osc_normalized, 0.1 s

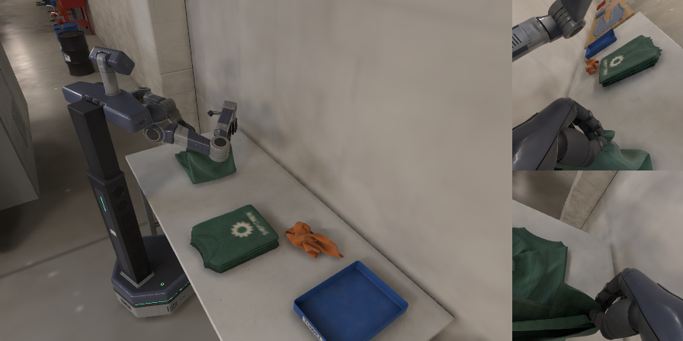R 521 -244 242, -4 -3 -100, 73 69 -5, 0, tips 15 44 122, 17 58 126, 3 56 124, -12 52 121, -27 53 109. L 292 -152 242, 0 -12 -99, 2 99 -12, 0, tips 16 -47 121, 20 -61 126, 4 -57 125, -13 -53 122, -28 -55 109. Base. Camera -743 -1422 1231, 64 49 -59, 61 -79 -1

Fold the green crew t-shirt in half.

[0.029, 0.062, -0.044, 0.000, 0.000, 0.000, 1.00, 0.000, 0.000, 0.000, 0.000, 0.000, 0.000, 0.000, 0.000, 0.000, 0.000, 0.000, 0.000, 0.000, 0.000, 0.000, 0.028, 0.068, -0.039, -0.018, -0.006, 0.001, 1.00, 0.000, 0.000, 0.000, 0.000, 0.000, 0.000, 0.000, 0.000, 0.000, 0.000, 0.000, 0.000, 0.000, 0.000, 0.000, 0.000, 0.000, 0.000]
